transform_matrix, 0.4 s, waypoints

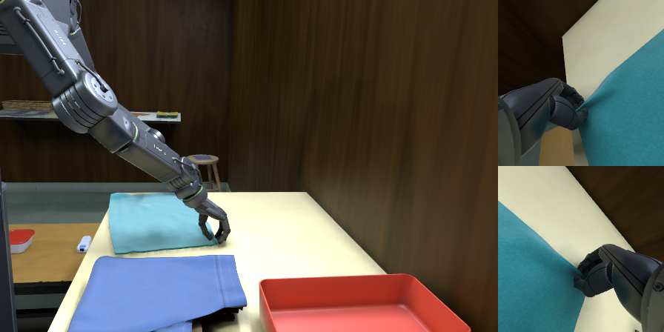R 511 -116 12, -4 -1 -100, 99 16 -4, 4, tips 14 36 100, 17 51 103, 4 55 103, -11 56 102, -23 58 92. L 425 294 12, -5 -1 -100, -98 -21 5, 3, tips 15 -38 100, 18 -53 104, 4 -54 104, -10 -53 102, -23 -54 92. Base. Camera 419 -1160 454, 17 96 -23, 99 -16 4
right matrix: -0.158 0.987 -0.044 0.511 0.987 0.157 -0.010 -0.116 -0.003 -0.045 -0.999 0.012; gripper: 0.004; thumb: 0.014 0.036 0.100; index: 0.017 0.051 0.103; middle: 0.004 0.055 0.103; ring: -0.011 0.056 0.102; little: -0.023 0.058 0.092
left matrix: 0.211 -0.976 -0.046 0.425 -0.978 -0.210 -0.012 0.294 0.002 0.047 -0.999 0.012; gripper: 0.003; thumb: 0.015 -0.038 0.100; index: 0.018 -0.053 0.104; middle: 0.004 -0.054 0.104; ring: -0.010 -0.053 0.102; little: -0.023 -0.054 0.092
base: 0.000 0.000 0.000

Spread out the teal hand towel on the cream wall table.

right matrix: -0.157 0.986 -0.061 0.508 0.988 0.157 -0.010 -0.117 0.000 -0.062 -0.998 0.012; gripper: 0.000; thumb: 0.017 0.056 0.090; index: 0.017 0.036 0.098; middle: 0.003 0.045 0.101; ring: -0.011 0.049 0.102; little: -0.023 0.051 0.092
left matrix: 0.211 -0.976 -0.061 0.421 -0.978 -0.210 -0.010 0.294 -0.003 0.062 -0.998 0.012; gripper: 0.010; thumb: 0.013 -0.034 0.102; index: 0.018 -0.052 0.104; middle: 0.004 -0.053 0.105; ring: -0.010 -0.051 0.102; little: -0.023 -0.052 0.092
